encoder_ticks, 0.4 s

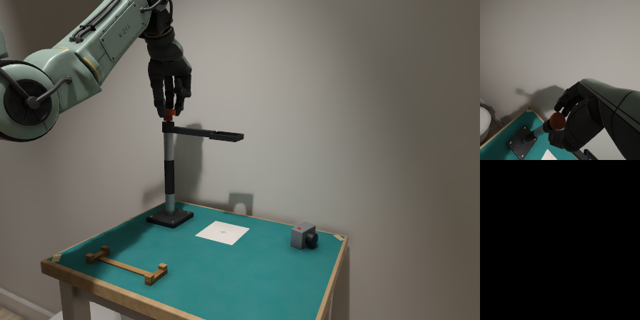R joints -1 24 108 7 -96 -10, 673 52 292, -1 -1 -100, 97 23 -1, 41, tips 19 26 148, 31 87 150, 8 86 149, -13 48 75. Torso joints 743. Camera 36 -457 347, 88 42 -22, 44 -90 3
2039,2322,3279,2129,953,1940,41,19,26,148,31,87,150,8,86,149,-13,48,75,743

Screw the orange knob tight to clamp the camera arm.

2121,2403,3132,2419,870,1528,40,20,27,148,30,85,150,8,85,149,-13,48,80,743
